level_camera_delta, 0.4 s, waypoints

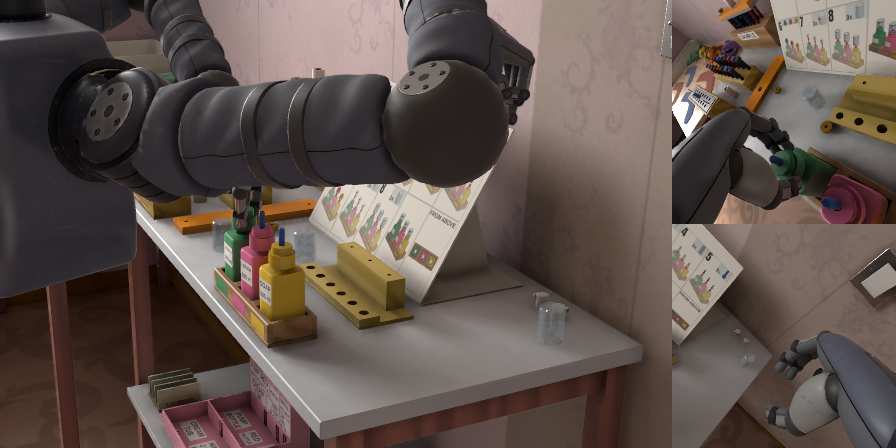R 166 270 1091, 0 100 0, 79 0 62, 38, tips 15 21 125, 24 73 125, 6 73 125, -10 40 66, -21 39 60. L -125 470 1338, -1 100 1, -12 1 -99, 28, tips 15 -25 124, 24 -68 125, 6 -69 125, -10 -43 56, -22 -42 51. Base. Camera 1413, 0 34 94, 100 -1 0

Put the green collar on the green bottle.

R500500501t500500500i500500500m500500500r500500500l500500500 L500501500500500500504t500502500i500498500m500498500r500500500l500500500 B500500500
